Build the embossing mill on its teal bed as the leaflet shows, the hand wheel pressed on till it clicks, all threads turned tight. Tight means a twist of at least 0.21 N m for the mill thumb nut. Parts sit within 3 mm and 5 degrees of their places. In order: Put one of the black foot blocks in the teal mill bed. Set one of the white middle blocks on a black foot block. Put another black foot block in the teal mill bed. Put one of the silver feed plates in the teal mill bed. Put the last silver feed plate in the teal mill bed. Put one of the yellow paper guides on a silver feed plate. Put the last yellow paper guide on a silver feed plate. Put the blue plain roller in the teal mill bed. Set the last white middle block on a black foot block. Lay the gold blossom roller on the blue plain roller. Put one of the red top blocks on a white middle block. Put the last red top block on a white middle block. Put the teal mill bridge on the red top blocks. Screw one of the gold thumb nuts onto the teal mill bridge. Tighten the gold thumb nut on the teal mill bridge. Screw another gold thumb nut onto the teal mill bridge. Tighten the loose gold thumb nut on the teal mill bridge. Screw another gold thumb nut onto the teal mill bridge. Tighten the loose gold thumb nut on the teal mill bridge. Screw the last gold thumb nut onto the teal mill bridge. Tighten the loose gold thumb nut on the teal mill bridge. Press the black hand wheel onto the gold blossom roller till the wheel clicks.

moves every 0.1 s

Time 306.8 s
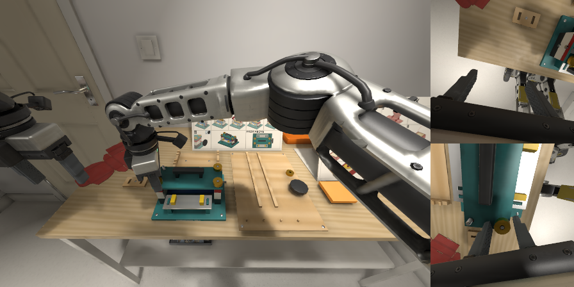C537 R462582316500600500534500406038e531514300 L418562302500600500600500500087e374526248 E500537

hold
R500494500
R500485500
R500484500
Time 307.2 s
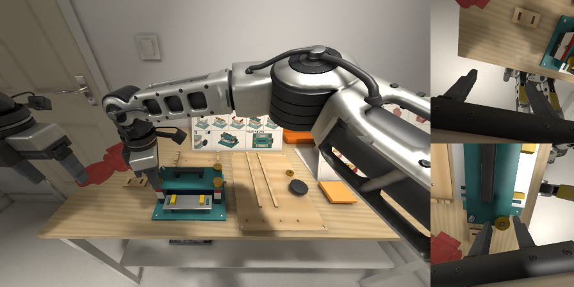C537 R462578316500600501533500406038e531513299 L418562302500600500600500500087e374526249 E500537

R500492500
hold
hold
R501499500500499500507
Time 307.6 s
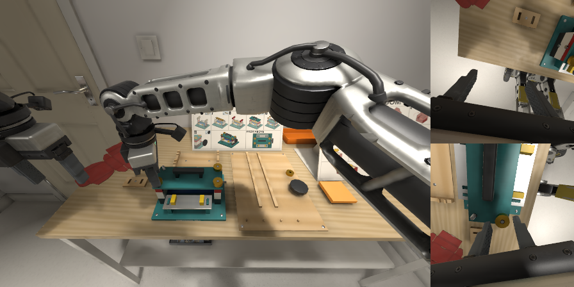C537 R462577316500600500534500406038e531512299 L418562302500600500600500500087e374526248 E500537

R507490502500496500500
R516481504500492500500
R526483507500487500500
R532489508499484500500
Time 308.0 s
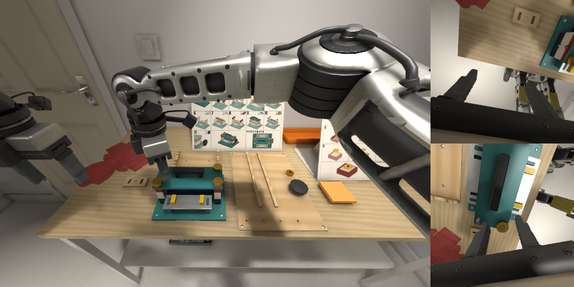C537 R470571318500600500547500412045e538508301 L418562302500600500600500500087e374526249 E500537

R535495509499482500500
R536498509500482500500
R536501509500482500500
R535502510500482500500
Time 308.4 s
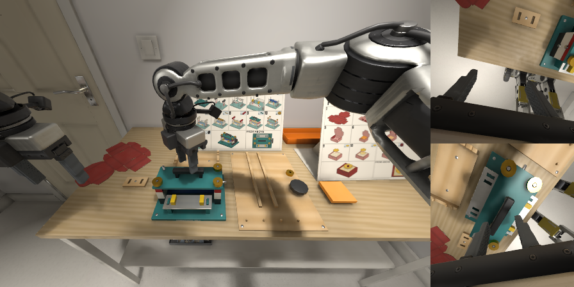C537 R485571322499600500569500428045e553508303 L418562302500600500600500500087e374526248 E500537

R535504510500482499500
R535504509500482499500
R536505509500482500500
R536506509500482500500
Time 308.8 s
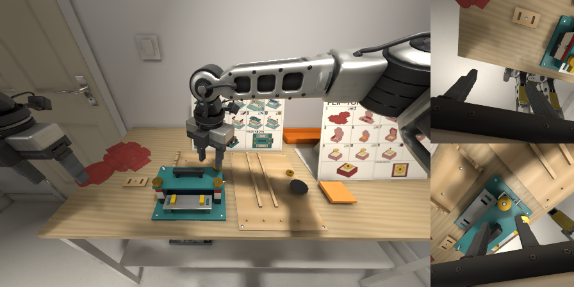C537 R501573326499600500586501449045e567510303 L418562302500600500600500500087e374526248 E500537

R536507509500482499500
R535507509500482499500
R535507509500482500500
R536508510500482500500
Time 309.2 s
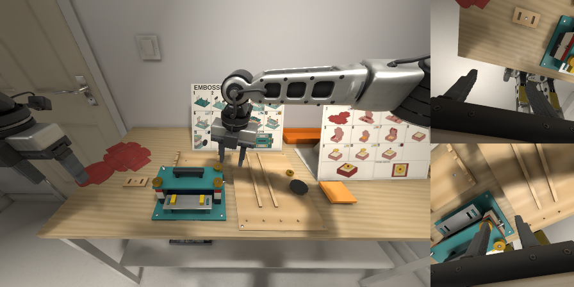C537 R516576330500600500596500474045e580513301 L418562302500600500600500500087e374526248 E500537

R536508510500482500500
R535508509500481500500
R535509509500481500500
R535510510500482499500
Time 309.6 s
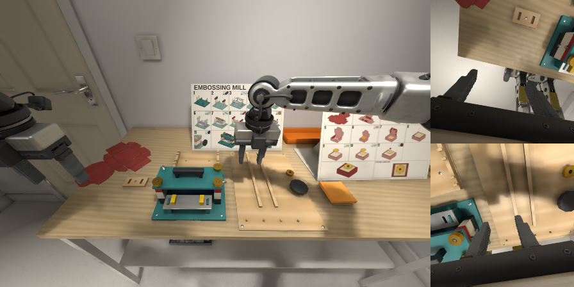C537 R532579334500600500600500501045e592517297 L418562302500600500600500500087e374526248 E500537

R535510510500482499500
R535511509500482500500e521506488
R536511509500482500500e519505488
R536511509500482500500
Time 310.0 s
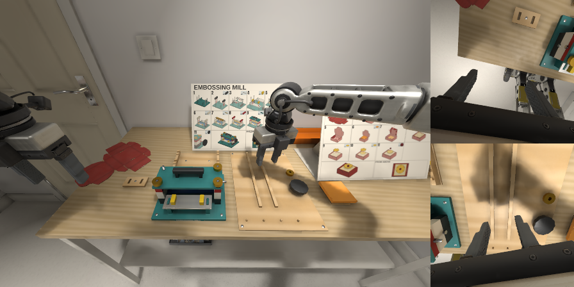C537 R547584338500600500596500528045e600519292 L418562302500600500600500500087e374526248 E500537

R535512509500482500500
R535513509500482500500
R536514510500481499500
R535515510501482499500
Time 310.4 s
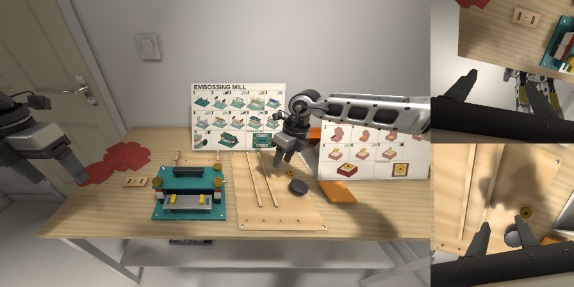C537 R562590342500600500585500553045e607523287 L418561302500600500600500500087e374526249 E500537

R532515508501483500500
R529515507500485500500
R522515506500489500500
R515515504500492500500
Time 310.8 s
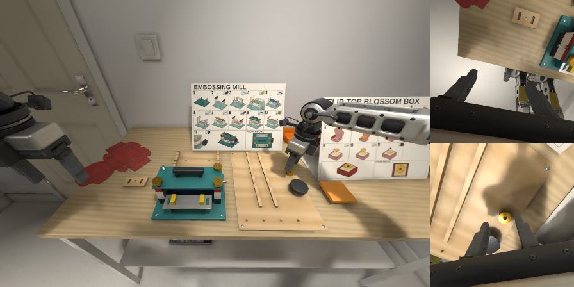C537 R573596344500600500573500568045e611527284 L418561302500600500600500500087e374526249 E500537

R508509502
hold
hold
hold
R499509499500498500500
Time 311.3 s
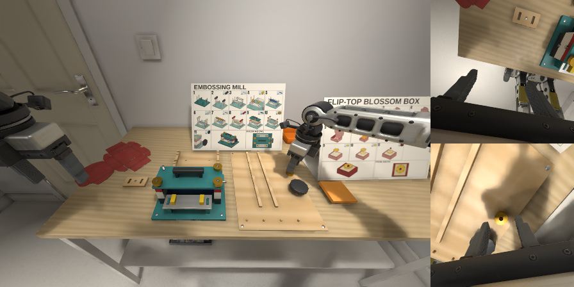C537 R575598345500600500571500570045e611528284 L418561302500600500600500500087e374526249 E500537

R499517498500496500500
R499520498
R499516499
R500509500
